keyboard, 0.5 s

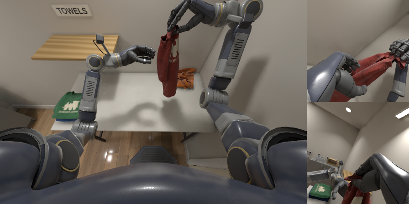R 63 183 402, -79 60 -11, -61 -77 20, 0, tips 14 37 125, 21 50 125, 4 49 126, -13 47 122, -27 49 109. L -14 303 415, 96 9 -26, -26 0 -97, 50, tips 15 -14 125, 21 -79 126, 4 -80 125, -13 -80 122, -27 -82 109. Base. Head 0 60. Camera 694, 0 87 50, 100 0 0

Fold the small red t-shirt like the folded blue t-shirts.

L> d44 w1
